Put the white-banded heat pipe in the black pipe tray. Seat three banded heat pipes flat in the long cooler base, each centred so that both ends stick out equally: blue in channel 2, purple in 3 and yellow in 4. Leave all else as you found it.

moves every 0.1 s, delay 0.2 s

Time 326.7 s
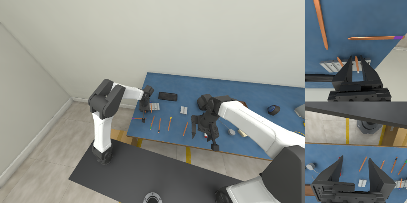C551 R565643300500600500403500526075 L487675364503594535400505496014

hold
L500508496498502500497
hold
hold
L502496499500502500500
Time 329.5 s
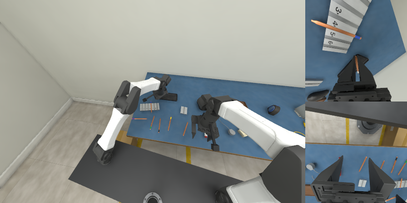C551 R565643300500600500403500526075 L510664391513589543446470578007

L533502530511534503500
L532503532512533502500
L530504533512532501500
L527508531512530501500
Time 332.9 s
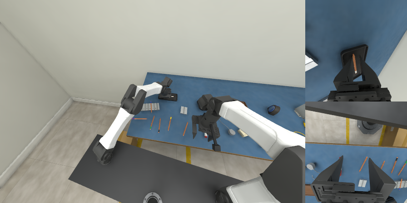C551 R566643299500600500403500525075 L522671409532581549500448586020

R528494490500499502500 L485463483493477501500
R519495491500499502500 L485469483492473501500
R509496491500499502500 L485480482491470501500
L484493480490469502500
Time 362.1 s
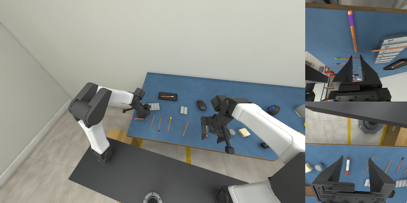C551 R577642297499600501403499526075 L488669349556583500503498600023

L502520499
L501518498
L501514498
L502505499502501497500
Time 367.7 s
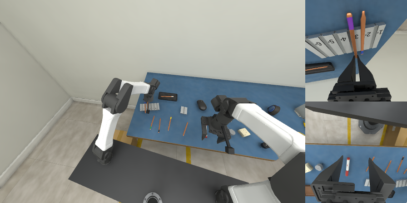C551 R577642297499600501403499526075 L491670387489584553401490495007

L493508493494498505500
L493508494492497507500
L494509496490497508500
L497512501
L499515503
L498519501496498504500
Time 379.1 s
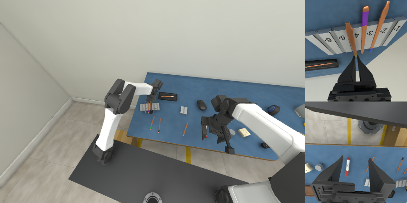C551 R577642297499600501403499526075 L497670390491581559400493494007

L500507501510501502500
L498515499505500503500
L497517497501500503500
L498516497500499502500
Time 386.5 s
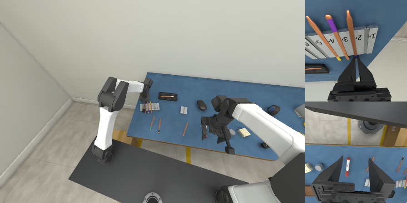C551 R577642297499600501403499526075 L485674389498588547400501495009

L499495501
L500488502502500499500
L501479503
L501472502502499499500
L501466500
L501459495502498499500
L502454489
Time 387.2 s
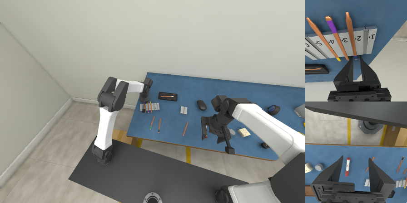C551 R577642297499600501403499526075 L484673388498589546400500495020

L503454477503497498500
L503457465
L503462451501497499500
L502467442
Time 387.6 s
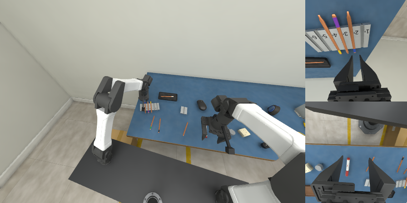C551 R577642297499600501403499526075 L484666386498589546400501494020

L501471443
L501474449499498501500
L500479462500498500500
L499486474
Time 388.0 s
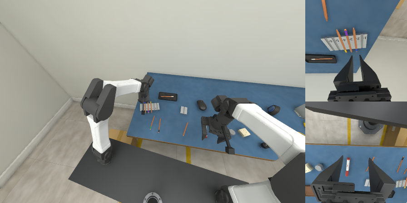C551 R577642297499600501403499526075 L487655372500588547400503494020

L497492484500498501500
hold
hold
hold
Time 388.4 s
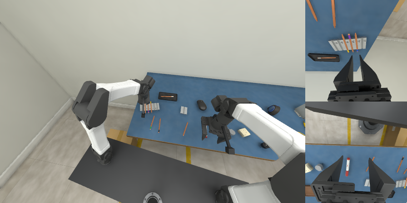C551 R577642297499600501403499526075 L488651366501588548400505494020

hold
hold
hold
hold
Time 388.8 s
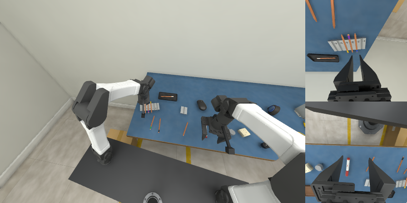C551 R577642297499600501403499526075 L487651365501588547400504494020

hold
hold
hold
hold
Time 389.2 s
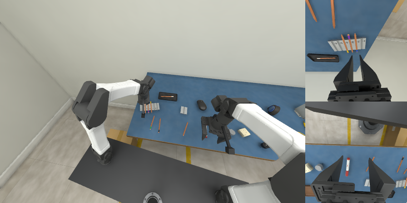C551 R577642297499600501403499526075 L487651365501588547400504494020

done
